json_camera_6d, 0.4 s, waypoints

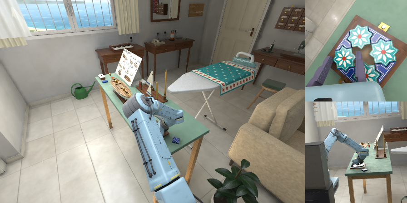R 7 188 937, -67 52 53, 21 -56 80, 58. Base. Camera 722, 0 -82 -58
{"arm": {"position": [0.007, 0.188, 0.937], "rotation": [-0.716, -0.646, -0.264, 0.206, -0.557, 0.805], "gripper": 0.058}, "base": [0.000, 0.000, 0.000]}

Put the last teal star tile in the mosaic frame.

{"arm": {"position": [0.007, 0.188, 0.937], "rotation": [-0.715, -0.647, -0.263, 0.213, -0.561, 0.800], "gripper": 0.072}, "base": [0.000, 0.000, 0.000]}
